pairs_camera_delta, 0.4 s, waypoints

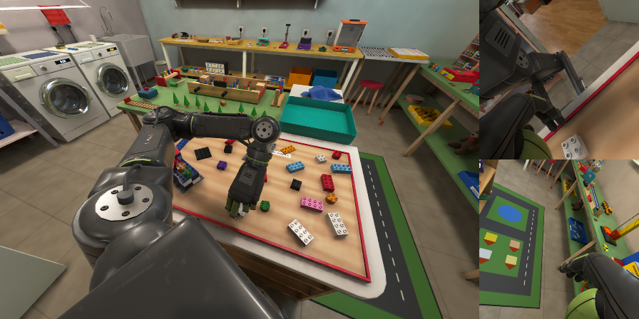R 567 282 44, 0 71 71, 70 -51 50, 96, tips 15 -12 123, 21 106 124, 4 106 125, -13 107 122, -28 104 102. L 2 128 467, 0 71 70, 48 -62 62, 50, tips 15 -14 124, 24 -79 126, 6 -79 125, -10 -41 66, -21 -39 59. Base. Head 44 45. Camera 485, 0 -71 -71

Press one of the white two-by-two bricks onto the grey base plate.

R: position x=+0 y=+0 z=+0 rotation rx=-0.1 ry=+0.0 rz=+0.0 | L: position x=+0 y=+3 z=+2 rotation rx=+0.1 ry=-0.1 rz=+0.0 grip=+1 thumb thumb_x=+0 thumb_y=+0 thumb_z=+0 index index_x=+0 index_y=+0 index_z=+0 middle middle_x=+0 middle_y=+0 middle_z=+0 ring ring_x=+0 ring_y=+0 ring_z=+0 little little_x=+0 little_y=+0 little_z=+0 | base forward=+0 left=+0 turn_left=+0.0
